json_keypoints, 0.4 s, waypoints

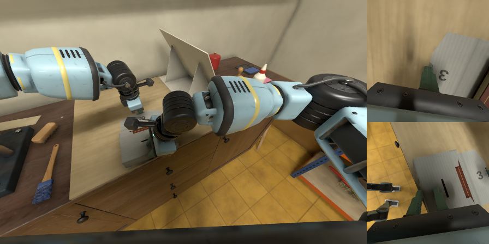R 417 98 54, 9 48 -87, 93 26 24, 29. L 636 185 31, 28 3 -96, -89 -37 -27, 0. Base. Head -2 48. Camera 204 -3 419, 67 -2 -74, -4 -100 0
{"right": {"points": [406.3, 41.3, 159.4, 394.4, 92.0, 48.5, 440.2, 104.9, 60.4]}, "left": {"points": [602.2, 181.1, 145.9, 627.3, 181.2, 28.2, 645.1, 188.6, 33.7]}, "base": [0.0, 0.0, 0.000], "head": [-0.036, 0.836]}

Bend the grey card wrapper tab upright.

{"right": {"points": [408.8, 42.8, 149.5, 395.0, 91.7, 38.1, 440.5, 104.5, 48.7]}, "left": {"points": [628.8, 180.0, 159.0, 635.2, 182.5, 38.8, 653.8, 189.3, 41.6]}, "base": [0.0, -0.1, 0.000], "head": [-0.037, 0.836]}
